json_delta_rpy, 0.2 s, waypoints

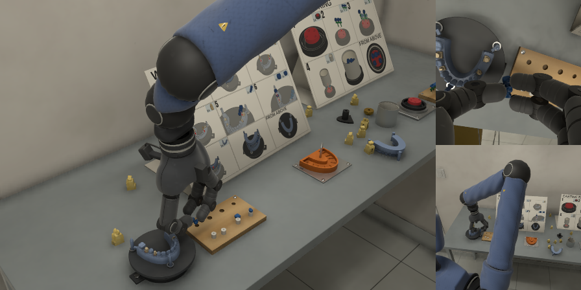R 575 100 71, 7 -12 -99, 47 -87 14, 3, tips 0 -14 159, 15 11 160, -15 12 160. Base. Camera -38 364 658, 75 -39 -54, -47 -88 -1

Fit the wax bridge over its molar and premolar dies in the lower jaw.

{"arm": {"position": {"x": 1.8, "y": 17.7, "z": -0.4}, "rotation": {"roll": 0.1, "pitch": 0.1, "yaw": -13.0}, "grip": 0.00, "thumb": {"thumb_x": 0.0, "thumb_y": 1.1, "thumb_z": -0.7}, "index": {"index_x": 0.0, "index_y": -1.5, "index_z": -0.7}, "middle": {"middle_x": 0.0, "middle_y": -1.1, "middle_z": -0.9}}, "base": {"forward": 0.0, "left": 0.1, "turn_left": 0.0}}
